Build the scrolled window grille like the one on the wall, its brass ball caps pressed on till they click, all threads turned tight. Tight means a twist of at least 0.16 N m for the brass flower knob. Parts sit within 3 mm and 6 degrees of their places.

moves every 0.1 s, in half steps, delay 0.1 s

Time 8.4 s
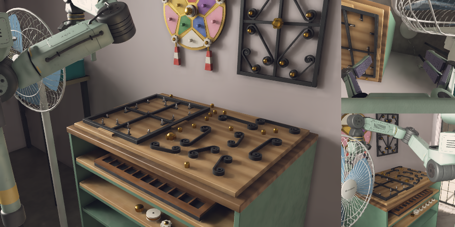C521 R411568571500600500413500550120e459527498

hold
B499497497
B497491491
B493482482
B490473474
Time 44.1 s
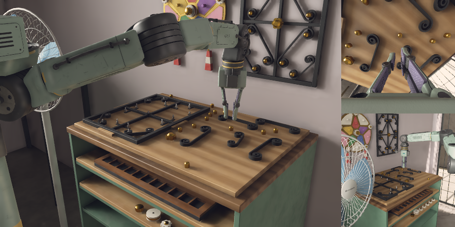C521 R546600499500600500598500482014e493530425

R523536466500532500500
R510534485
R501524498
R499514502500500500500
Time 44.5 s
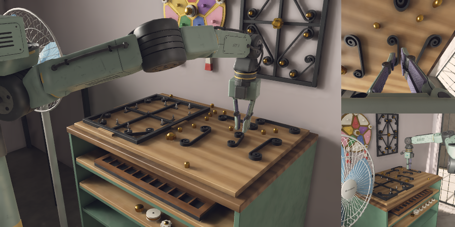C521 R553606488500600500588501453014e493532421

R501508503
hold
hold
hold
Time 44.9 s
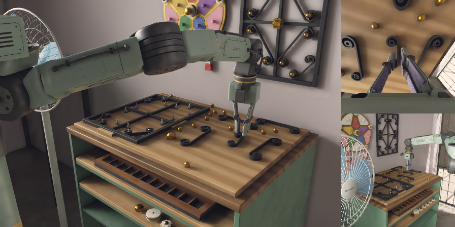C521 R553608488500600500588501453014e493534422

R500516500
R501530498
R501534498
R501524498
R500514500
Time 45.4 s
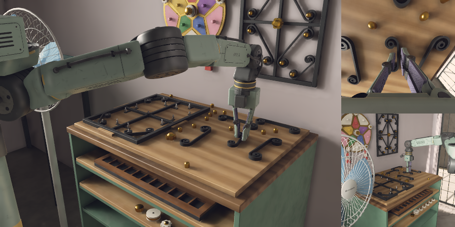C521 R553613488500600500588501453014e494536421

hold
hold
hold
R500500500500500500486
hold
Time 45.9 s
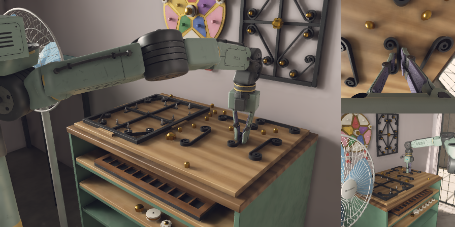C521 R553615488500600500588500453014e494537421

hold
hold
hold
hold
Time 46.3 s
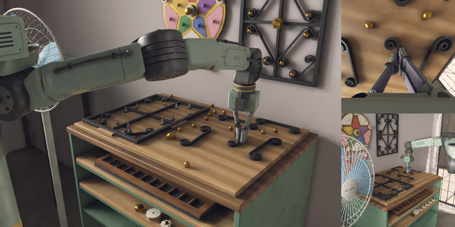C521 R553615488500600500588500453004e494537421

hold
hold
R500492500
R500478500
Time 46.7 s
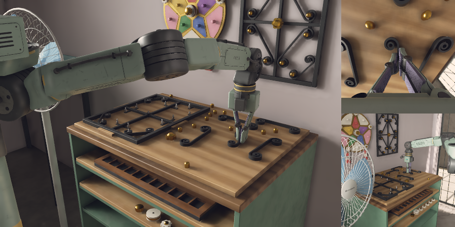C521 R553615488500600500588501453003e494537421

R498458506500498500500e493474506
R492442516500494500500
R481436540498488499500
R467446571500480500500
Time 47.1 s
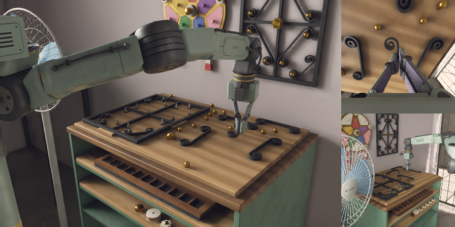C521 R552606490500600500590500456003e493533422

R454462598500476500500e500484558
R448482611500474500500e501490571
R446492614500474500500
R446498614500476500500
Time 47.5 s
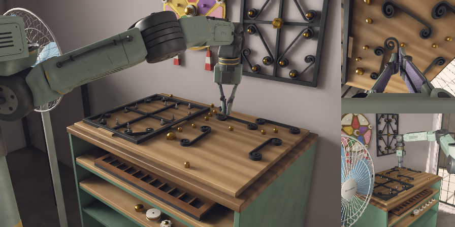C521 R543599511500600500596500472003e493529433

R445500618500478500500
R444500620500480500500e490510595
R446500614502482501500e484508592
R448500609503486499500e481512589
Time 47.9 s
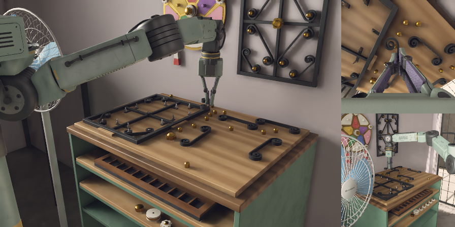C521 R531599535499600500599501487003e492532451

R456504595501490498500e479516580
R460510583500494500500e477518573
R471518560500496500500
R484528537
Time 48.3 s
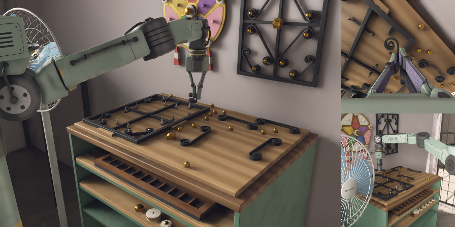C521 R522600554499600500600501494003e488535470

R493532519
R498528506
R500518500
R500510500
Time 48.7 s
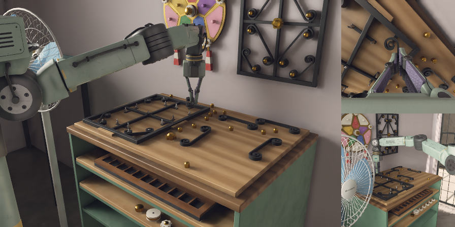C521 R520606558500600500600500494003e487539474

R500506500
R500504500
hold
hold
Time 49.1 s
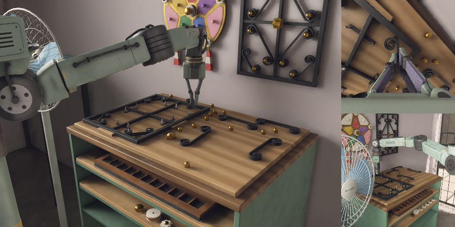C521 R520608558500600500600500494003e487540474

hold
R500500500500498500500
R501506498
R501510498
R501510498
R500510500
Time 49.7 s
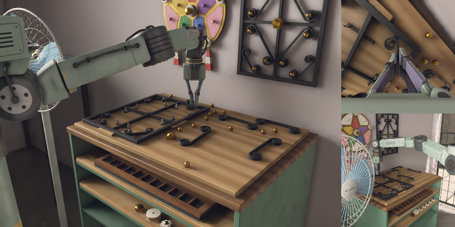C521 R521609558500600500600500495003e487541474

R500510500
R500510500
R500510500
R500510500
